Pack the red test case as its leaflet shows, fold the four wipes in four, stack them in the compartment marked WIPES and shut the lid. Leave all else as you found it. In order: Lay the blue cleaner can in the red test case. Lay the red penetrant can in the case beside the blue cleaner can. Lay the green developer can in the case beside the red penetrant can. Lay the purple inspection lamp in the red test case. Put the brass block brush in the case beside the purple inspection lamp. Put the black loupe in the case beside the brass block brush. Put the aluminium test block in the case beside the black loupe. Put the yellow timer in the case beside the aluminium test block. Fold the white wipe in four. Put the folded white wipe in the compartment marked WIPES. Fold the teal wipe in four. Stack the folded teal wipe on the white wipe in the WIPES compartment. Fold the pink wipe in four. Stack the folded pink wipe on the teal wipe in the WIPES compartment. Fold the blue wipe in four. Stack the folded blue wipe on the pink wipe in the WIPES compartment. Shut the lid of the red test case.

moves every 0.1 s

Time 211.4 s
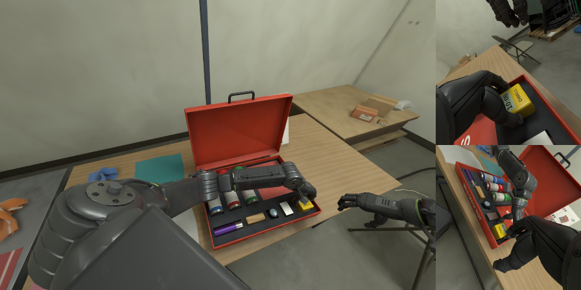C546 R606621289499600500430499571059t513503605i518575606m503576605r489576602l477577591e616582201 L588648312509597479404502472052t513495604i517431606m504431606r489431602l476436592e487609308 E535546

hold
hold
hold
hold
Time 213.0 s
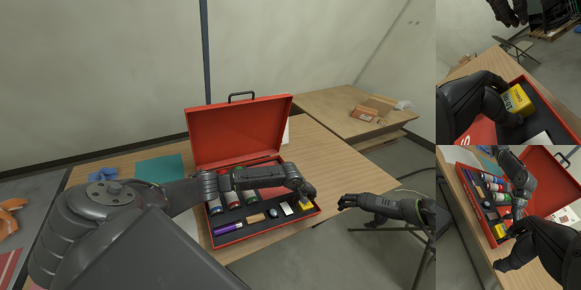C546 R606621289499600500430499571059t513503605i518575606m503576605r489576602l477577591e616582201 L588648312509597479404502472052t513495604i517431606m504431606r489431602l476436592e487609308 E535546

hold
hold
hold
hold
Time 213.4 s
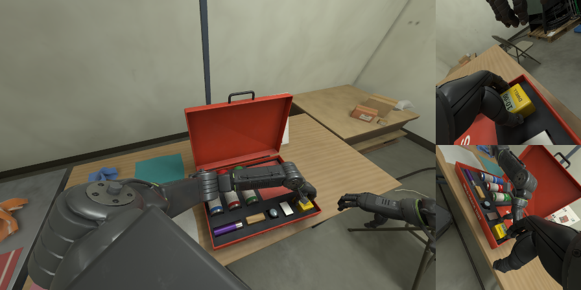C546 R606621289499600500430499571059t513503605i518575606m503576605r489576602l477577591e616582201 L588648312508597479404502472052t513495604i517431606m503431606r490431602l476436592e487609308 E535546

hold
L498502500
L498501500
L498500500
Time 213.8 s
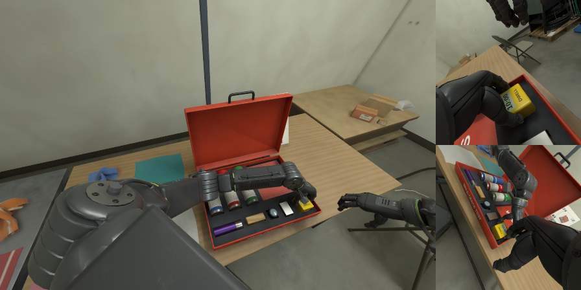C546 R606621289499600500430499571059t513503605i518575606m503576605r489576602l477577591e616582201 L588648312508597479404502472052t513495604i517431606m503431606r490431602l476436592e487609308 E535546

L498499500501500496500
L498500500502500494500
L498500500502500494500t498483499
L498501499502500496500
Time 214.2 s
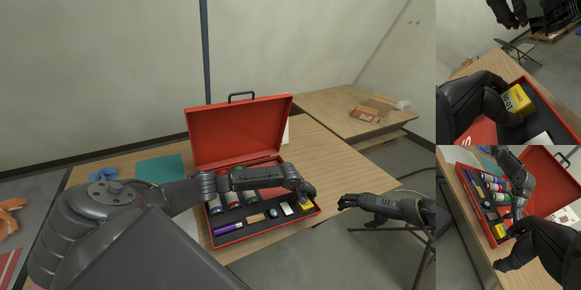C546 R606621289499600500430499571059t513503605i518575606m503576605r489576602l477577591e616582201 L588648312513597481404507472052t513495604i517431606m503431606r490432602l476436592e485610308 E535546

L498502500
L499504500
L499505500
L499506500
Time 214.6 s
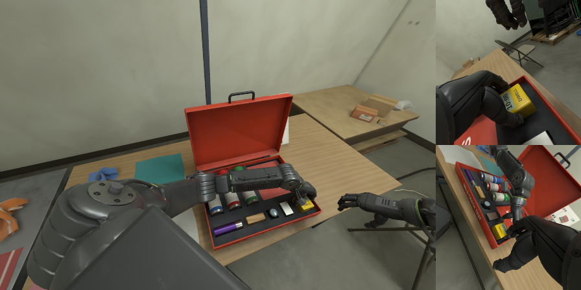C546 R606621289499600500430499571059t513503605i518575606m503576605r489576602l477577591e616582201 L588648312514597482404509472052t513495604i517431606m503431606r490432602l476436592e485610308 E535546

L498506500
L498506500
L498505500
hold
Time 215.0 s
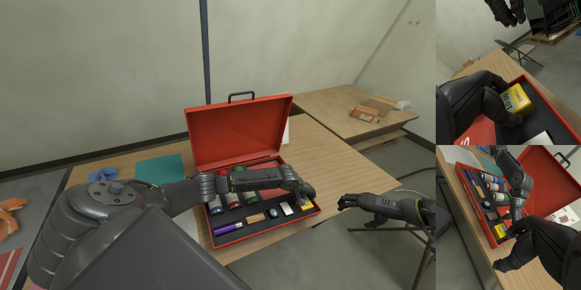C546 R606621289499600500430499571059t513503605i518575606m503576605r489576602l477577591e616582201 L588649312514597482404508472052t512495604i517431606m503431606r490431602l476436592e484610307 E535546

hold
hold
hold
hold
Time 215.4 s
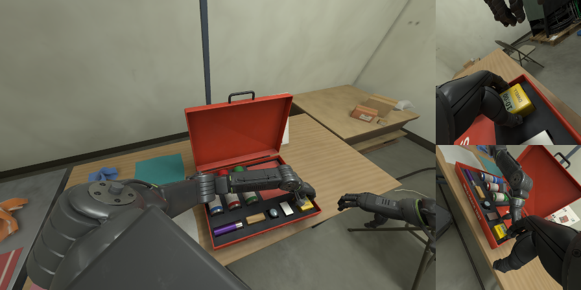C546 R606621289499600500430499571059t513503605i518575606m503576605r489576602l477577591e616582201 L588649312515597482405510472052t511495604i517431606m503431606r490431602l476436592e484611307 E535546

hold
hold
hold
Lt501483499m501506499r500503500
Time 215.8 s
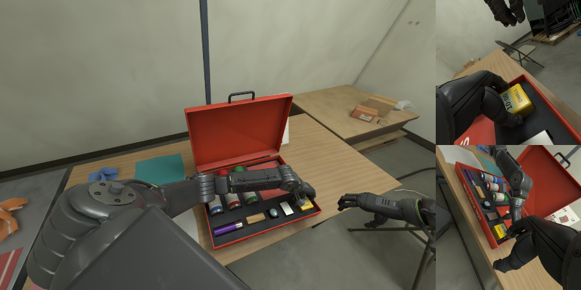C546 R606621289499600500430499571059t513503605i518575606m503576605r489576602l477577591e616582201 L588649312515597482405510472052t511495604i517431606m503431606r490431602l476436592e484611307 E535546

hold
hold
hold
hold
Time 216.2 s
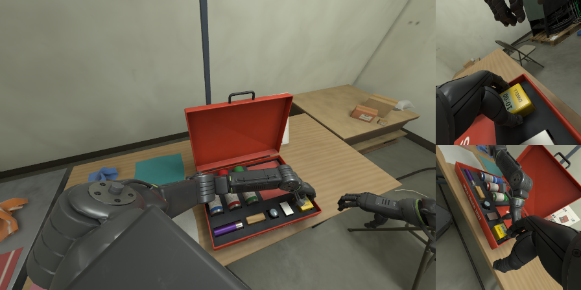C546 R606621289499600500430499571059t513503605i518575606m503576605r489576602l477577591e616582201 L588649312515597482405510472052t511495604i518431606m504431606r490431602l476436592e484611307 E535546

hold
Lt502483499
hold
hold
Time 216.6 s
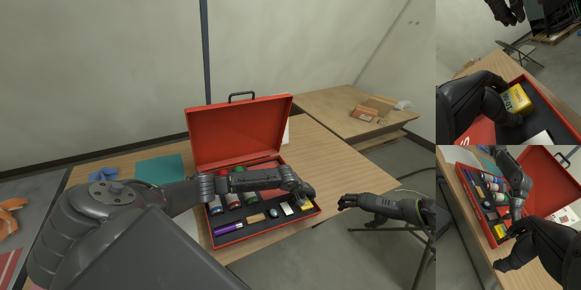C546 R606621289499600500430499571059t513503605i518575606m503576605r489576602l477577591e616582201 L588649312515597482405510472052t512495604i518431606m504431606r490431602l476436592e484611307 E535546

hold
hold
hold
hold
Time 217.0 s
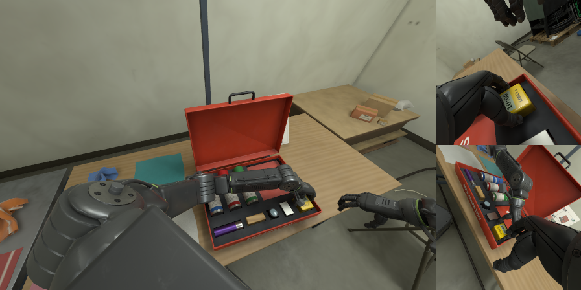C546 R606621289499600500430499571059t513503605i518575606m503576605r489576602l477577591e616582201 L588649312515597482405510472052t512495604i518431606m504431606r490431602l476436592e484611307 E535546

hold
hold
hold
Lt503483499m499506499
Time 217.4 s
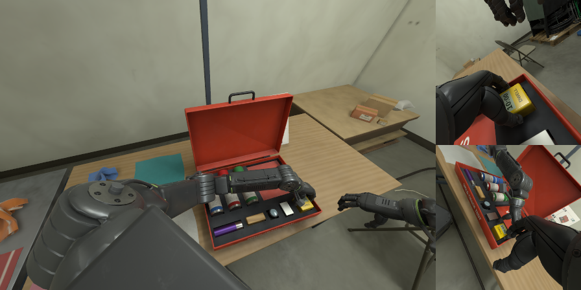C546 R606621289499600500430499571059t513503605i518575606m503576605r489576602l477577591e616582201 L588649312515597482405510472052t512495604i518431606m504431606r490431602l476436592e484611307 E535546

hold
hold
Lt501490500i500505499m500503499r500501500
Lt500499500i500501500m501500500r499500500
Lt500501500i500499500m500499500r500499500l500499500
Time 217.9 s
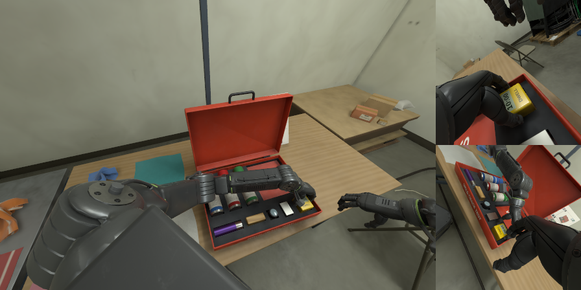C546 R606621289499600500430499571059t513503605i518575606m503576605r489576602l477577591e616582201 L588649312515597482405510472053t512496604i518430605m504431605r490430602l476436592e484611307 E535546

Lt500501500i500499500m500498500r500498500l500498500
Lt500502500i500498500m500497500r500498500l500497500
Li500498500r500498500l500497500
Lm500497500
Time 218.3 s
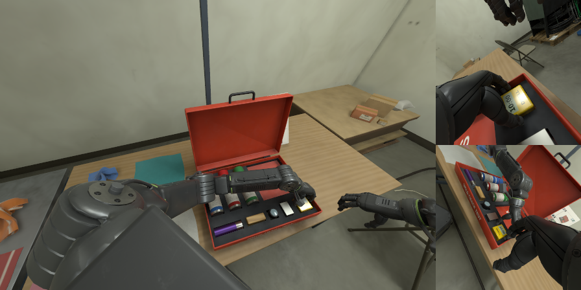C546 R606621289499600500430499571059t513503605i518575606m503576605r489576602l477577591e616582201 L588650312515597482405510472057t512498604i518428605m504430605r490428602l476433592e484611307 E535546

Lt500499500
Lm500497500
Lm500497500
Lm500496501
hold
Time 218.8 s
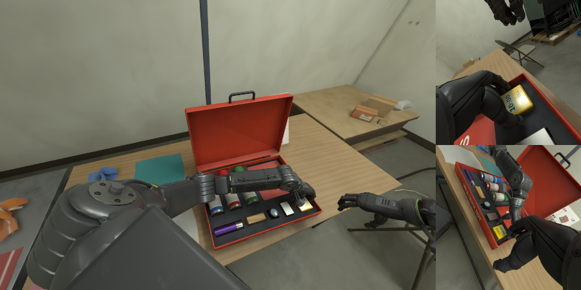C546 R606621289499600500430499571059t513503605i518575606m503576605r489576602l477577591e616582201 L588650312515597482405510472057t512497604i518428605m504428605r490428602l477432592e484611307 E535546

hold
Lm499497500
hold
L499499499
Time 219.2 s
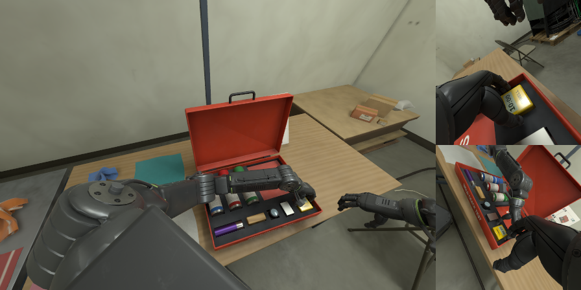C546 R606621289499600500430499571059t513503605i518575606m503576605r489576602l477577591e616582201 L588650312515597482405510472057t512497604i518427605m504427606r490427602l477432592e484611307 E535546

L499495499
L499490500
L498485500m500499500
L497481501t500499500i500499500r500498500l500495500
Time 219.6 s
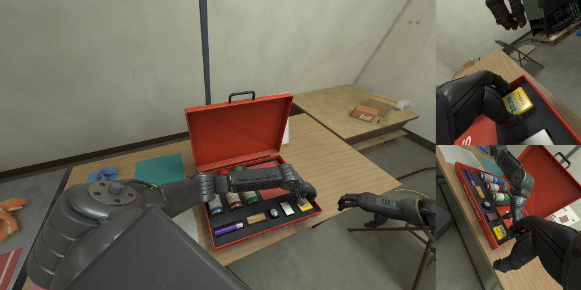C546 R606621289499600500430499571059t513503605i518575606m503576605r489576602l477577591e616581200 L588647312514597482404509472059t512497604i518427605m503425606r490427602l477432592e484610307 E535546

L495478501l500492499
L492475504500499500500t500499500
L488474507t500497500i500502500m500502499r500502500l501500500
L481476512501496501500t500491500i500505500m500508499r500508500l500507501
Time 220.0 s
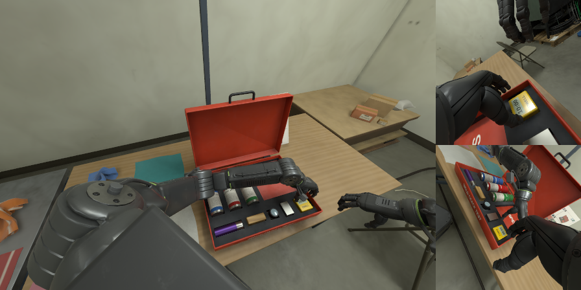C546 R606621289499600500430499571059t513503605i518575606m503576605r489576602l477577591e616581200 L586641313515597482405509471058t512496604i518427605m503425606r490426602l477425591e483609310 E535546

L474479516502493503500t500489500m500511500r500510500
L466483521503489504500t500495500i500505500m500505500r500505500l500505500e477496514
L460487524503487506500t500496500i500505500m500504500r500503500l500503500
L456491527504485506500t501500500i500501500m500501500r500502500
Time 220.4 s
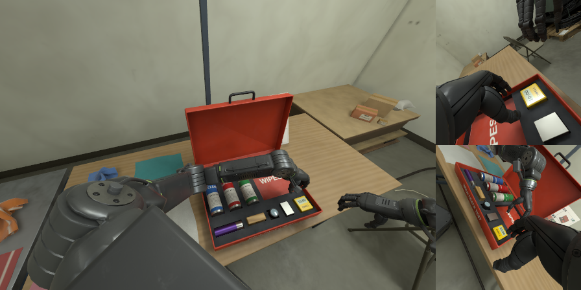C546 R606621289499600500430499571059t513503605i518575606m503576605r489576602l477577591e616582200 L576634320512598486408506462041t512487604i518434605m503434605r490434602l477433592e475608314 E535546

L455493527505484507500t501495500i500502500m500502500
L454493528505483507500t500501500i500501500m501500500e470492514
L454493529505482507500t500495500i500504500m500502500e469483521
L455494528505482507500t499500500i500502500m500501500e469475525
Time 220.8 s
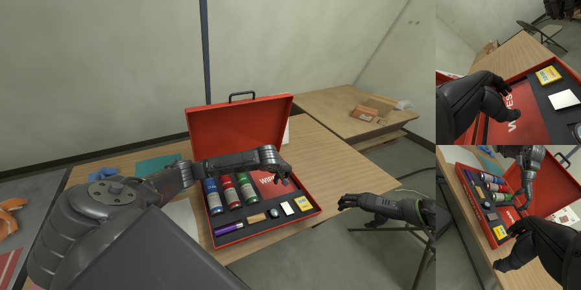C546 R606621289499600500430499571059t513503605i518575606m503576605r489576602l477577591e616581200 L562632329507600493416502445037t513485604i518436605m504436605r490436602l477434592e465606318 E535546

L457494527505483507500e471471525
L463495523504486506500t500501500e476472522
L470496518503489505500m500499500e481475518
L481497511e489483511
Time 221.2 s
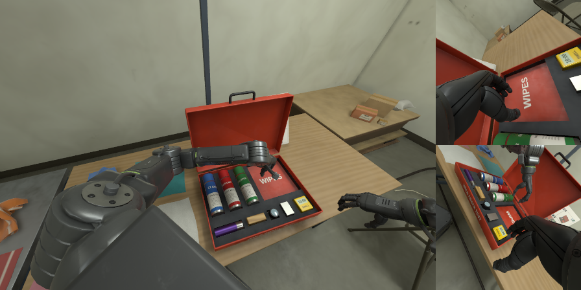C546 R606621289499600500430499571059t513503605i518575606m503576605r489576602l477577591e616582200 L550630336502600498426500433035t512485604i518437605m503437605r490436602l477434592e456597326 E535546

hold
L496499502500499501500
hold
hold
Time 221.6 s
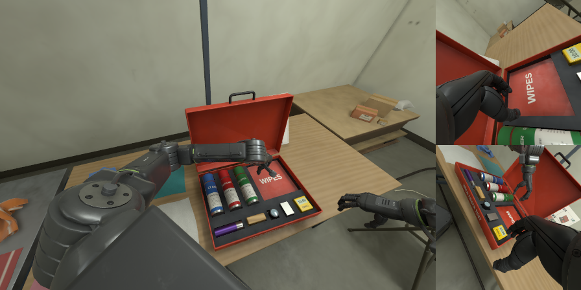C546 R606621289499600500430499571059t513503605i518575606m503576605r489576602l477577591e616582200 L547630339499600499429499430036t513485604i518437605m503436605r490436602l477434592e454595327 E535546

hold
B499500502
B497499508
B493498518
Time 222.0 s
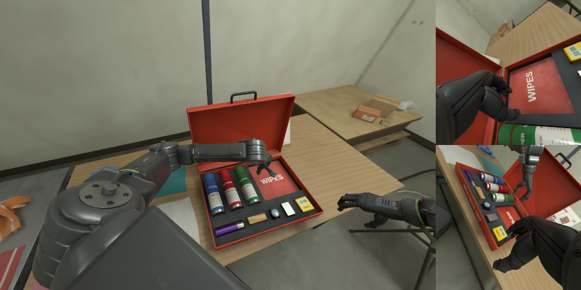C546 R606621288499600500430499571059t513503605i518575606m503576605r489576602l477577591e616582199 L547630339499600499429499430036t513485604i518437605m503436605r490436602l477434592e455595327 E535546

B489497529
B485497538
B482496547
B479495556
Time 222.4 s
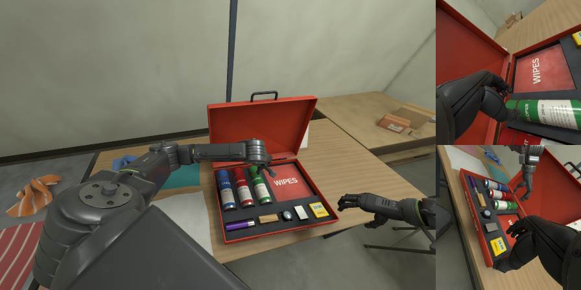C546 R606621288499600500430499571059t513503605i518575606m503576605r489576602l477577591e616581198 L547630339499600499429499430036t513485604i518437605m503436605r490436602l477434592e457595329 E535546

B477494563
B474493569
B472492574
B471492578
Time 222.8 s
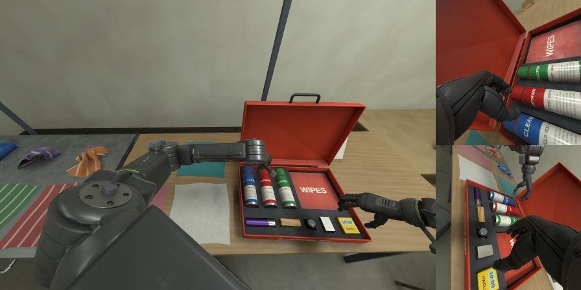C546 R606621288499600500430500571059t513503605i518575606m503576605r489576602l477577591e616581198 L547630339499600499429499430036t513485604i518437605m503436605r490436602l477434592e458595329 E535546

B470492580
B469491581
B469491581
B470492579
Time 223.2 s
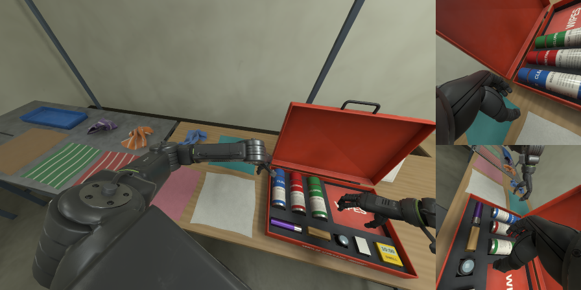C546 R606621288499600500430500571059t513503605i518575606m503576605r489576602l477577591e616582198 L547630339499600499429499430036t513485604i518437605m503436605r490436602l477434592e459595329 E535546

B472492576
B473492572
B475493567
B477494561
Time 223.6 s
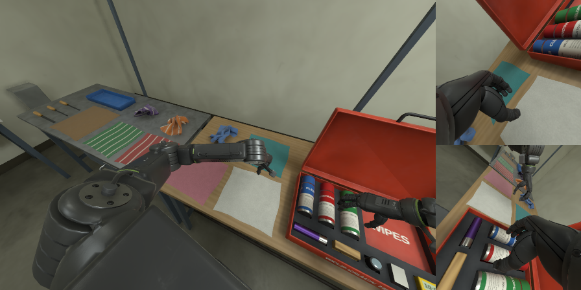C546 R607621289499600500430500571059t513503605i518575606m503576605r489576602l477577591e616582200 L547630339499600499429499430036t513485604i518437605m503436605r490436602l477434592e455595327 E535546

B480495553
B483496544
B487497535
B491498525
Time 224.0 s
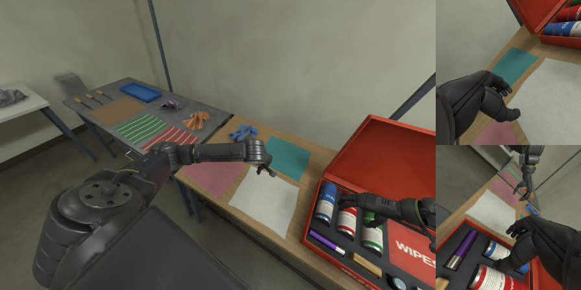C546 R607621289500600500430500571059t513503605i518575606m503576605r489576602l477577591e616582201 L547630339499600499429499430036t513485604i518437605m503436605r490436602l477434592e455595327 E535546

B495499515
hold
hold
hold
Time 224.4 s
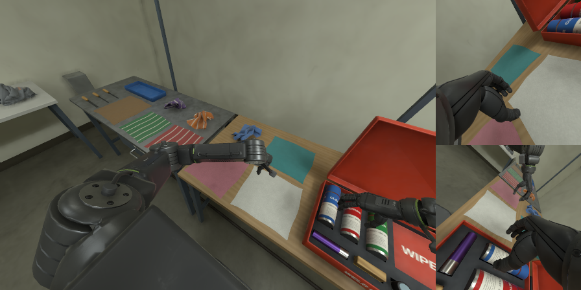C546 R607621289499600500430500571059t513503605i518575606m503576605r489576602l477577591e616582201 L547630339499600499429499430036t513485604i518437605m503436605r490436602l477434592e455595327 E535546

hold
hold
E496501
E477502
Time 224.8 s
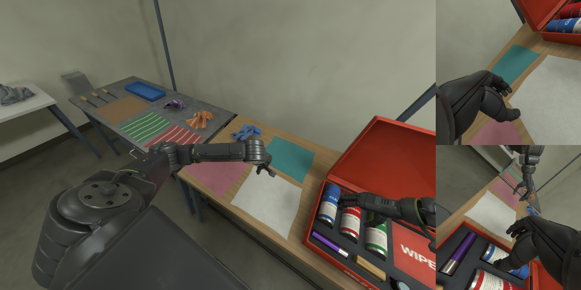C546 R606621290499600500429499571059t513503605i518575606m503576605r489576602l477577591e616582201 L546630339499600499430499429036t513485604i518437605m503436605r490436602l477434592e454595327 E535546

E445505
E413507
E392509
E391509
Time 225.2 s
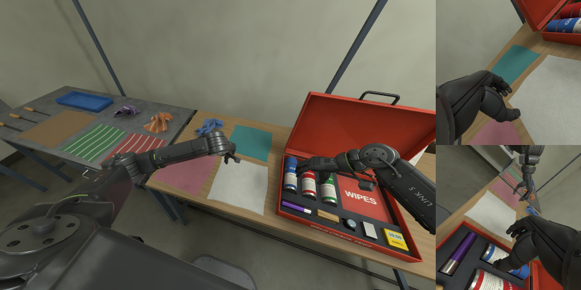C548 R584621318499600500412499547059t513503605i518575606m503576605r489576602l477577591e619581237 L512630348500600499453499412036t513485604i518437605m503436605r490436602l477434592e427594309 E518547

E411507
E445505
hold
hold
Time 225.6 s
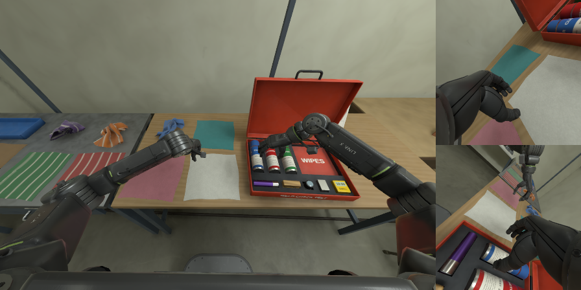C549 R553620340499600500402499518059t513503605i518575606m503576605r489576602l477577591e611580273 L475629347500600499482499402036t513485604i518437605m503436605r490436602l477434592e406594284 E500549

hold
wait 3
L498503497500499500500t500504500i500496500m500497500r500497500l500497500
L496507495500497500500t500508500i500492500m500492500r500492500l500493500e496498498
L492513492500495500500m500493500e493496497
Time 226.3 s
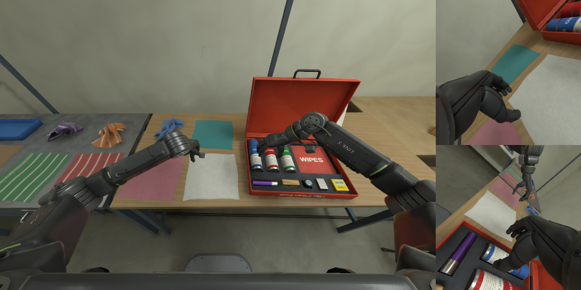C549 R552620340499600500402499518059t513503605i518575606m503576605r489576602l477577591e611580274 L474630346500600499484499401043t513488605i518433606m503433605r490433602l477430592e406594283 E500549

L490517489501493500500t500505500e492499494
L488521487501492500500i500498500e492504490
L488523486500491500500
L487523487500491500500
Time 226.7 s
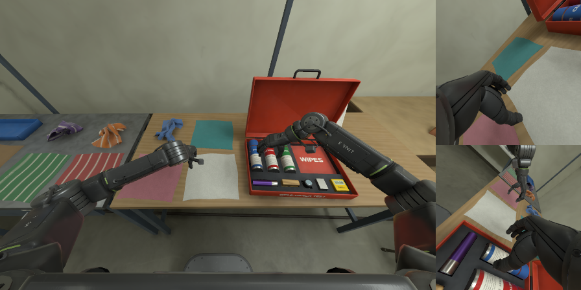C549 R552620340499600500402499518059t513503605i518575606m503576605r489576602l477577591e611580274 L471636343500600500492500400052t513493605i518429605m503428605r490428602l477427592e403594280 E500549

L488522487500492500500
L490518489501493500500
L492514491501494500500
L495509494
